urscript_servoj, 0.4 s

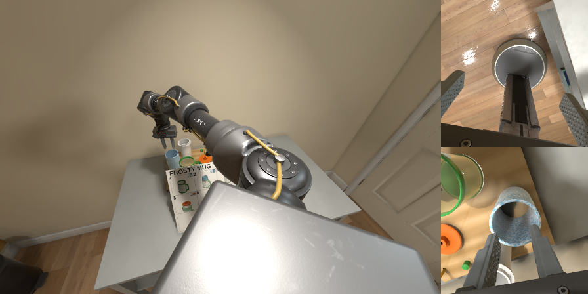R joints 92 36 -134 32 -66 36 -25, 606 -583 202, 0 0 -100, 88 47 0, 34. L joints 137 24 -90 124 -80 46 -165, 362 137 536, 0 0 -100, 0 -100 0, 110. Torso joints 857. Base. Head -67 40. Camera 83 -78 762, 30 -70 -65, -92 -39 0
servoj([1.6045, 0.6349, -2.3316, 0.5548, -1.1444, 0.6291, -0.4367]) # right
rq_move(176) # right
servoj([2.3907, 0.4162, -1.5693, 2.1602, -1.3881, 0.8045, -2.8882]) # left
rq_move(0) # left
set_torso([0.857])
set_base([0.000, 0.000, 0.0000])
set_head([-1.1697, 0.7028])

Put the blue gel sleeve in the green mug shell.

servoj([1.4826, 0.5660, -2.4469, 0.3971, -1.0077, 0.7824, -0.3824]) # right
servoj([2.3915, 0.4164, -1.5679, 2.1621, -1.3875, 0.8052, -2.8857]) # left
set_head([-1.1668, 0.7022])
